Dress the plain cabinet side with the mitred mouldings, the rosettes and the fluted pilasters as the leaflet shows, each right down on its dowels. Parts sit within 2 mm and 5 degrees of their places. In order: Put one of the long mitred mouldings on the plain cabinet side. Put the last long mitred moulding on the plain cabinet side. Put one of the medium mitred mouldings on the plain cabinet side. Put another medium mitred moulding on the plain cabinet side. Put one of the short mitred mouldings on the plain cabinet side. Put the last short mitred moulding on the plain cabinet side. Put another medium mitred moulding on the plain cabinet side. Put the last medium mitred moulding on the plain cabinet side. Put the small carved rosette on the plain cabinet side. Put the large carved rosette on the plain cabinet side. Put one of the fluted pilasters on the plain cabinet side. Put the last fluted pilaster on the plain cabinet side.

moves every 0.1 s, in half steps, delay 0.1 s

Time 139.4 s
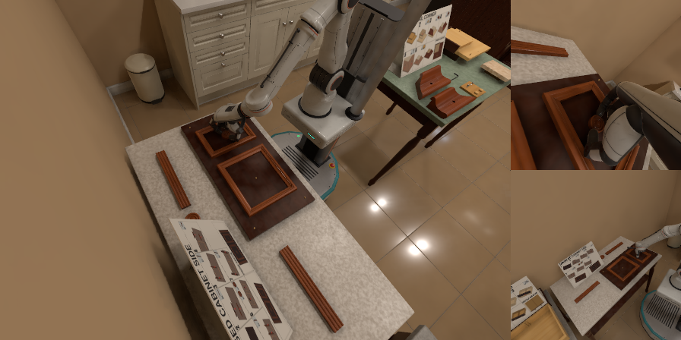C559 R480717421499600500411499546019t524538655i524594656m509563592r486560582l469559574e569581457

R502504499
R500504500t500503499m500500501
Rt500504499
Rt500505499i500495498m500501499r500500499l500500499
Rt501506499i501494498m500501498r500500498
R501504502t501507498m500501497r500501498l500501498
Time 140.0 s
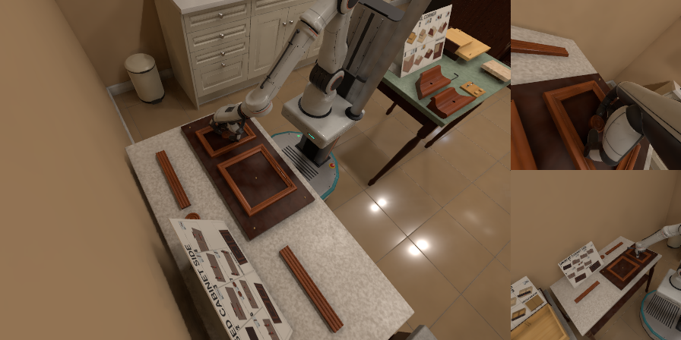C559 R480718421499600500411499546019t524538654i524594656m509564592r486560581l469559574e569581456

R501498502i501493498
Rr500501499
R500500500
hold
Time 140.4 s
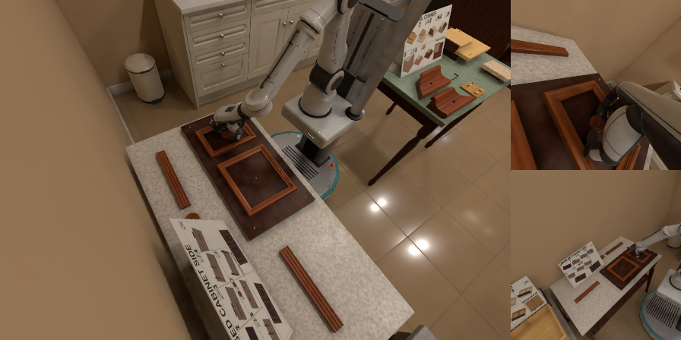C559 R480718421500600500411499546019t524539654i524594656m509564590r486561580l469560572e569581456

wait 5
Ri501494498
Rt500503499i500497499
R501504502t500499500i500501500
hold
R503504501t500498500i500502500
Rt500498500i500503500
Rt499495501i499504501
Rt500494501i499505501
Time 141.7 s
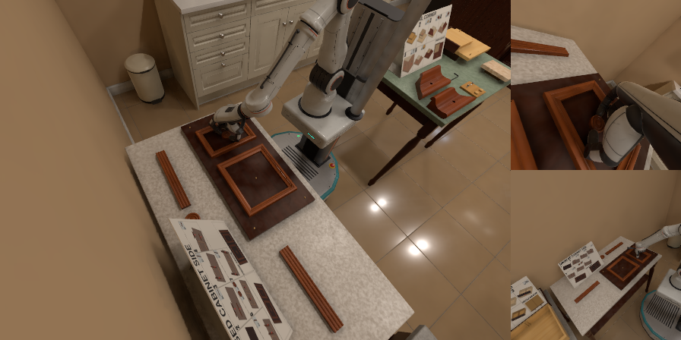C559 R480718421499600500411499546022t524537654i524596656m509564590r486561580l469560572e569581456

hold
Rt500496500i499504501
Rt500497500i499503501
R501502502i499503501
R501500502
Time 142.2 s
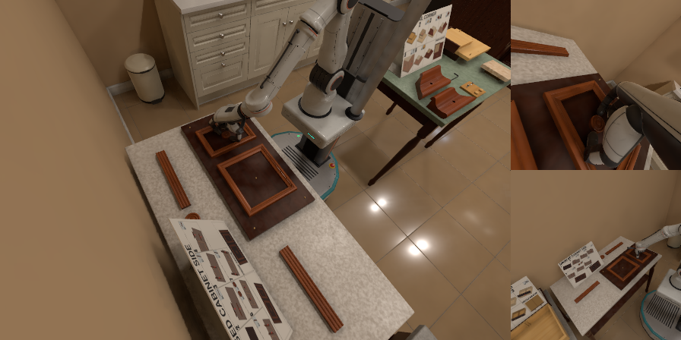C559 R480718421500600500411500546029t523532654i523600656m509564590r486561580l469560572e569581456

R503496501
R503490501
R501484502i500499500
R500478500t500501500m500499505r500498503l501498503
R500478500t500502500m500499508r500496505l500498503
